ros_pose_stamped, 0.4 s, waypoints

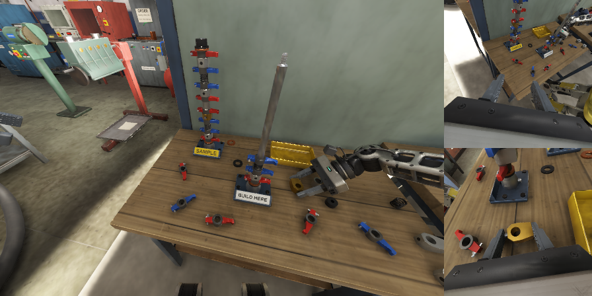R 414 -256 18, -1 77 -64, 100 1 1, 54. L 337 372 304, 44 -63 -64, -82 -57 0, 56. Base. Head 0 42. Camera 124 0 448, 75 0 -66, 0 -100 0
right_pose: {position: {x: 0.4136, y: -0.2562, z: 0.0177}, orientation: {x: -0.636, y: -0.646, z: -0.298, w: 0.299}}
right_gripper: {position: 0.0545}
left_pose: {position: {x: 0.3369, y: 0.3725, z: 0.3038}, orientation: {x: 0.803, y: -0.420, z: 0.374, w: 0.196}}
left_gripper: {position: 0.0562}
base: {forward: 0.0000, left: 0.0000, turn_left: 0.000}
head: {pan: 0.000, tilt: 0.727}

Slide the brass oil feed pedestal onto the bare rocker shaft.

right_pose: {position: {x: 0.4128, y: -0.2564, z: 0.0378}, orientation: {x: -0.636, y: -0.646, z: -0.298, w: 0.300}}
right_gripper: {position: 0.0444}
left_pose: {position: {x: 0.3369, y: 0.3724, z: 0.3037}, orientation: {x: 0.803, y: -0.420, z: 0.374, w: 0.196}}
head: {pan: 0.000, tilt: 0.725}
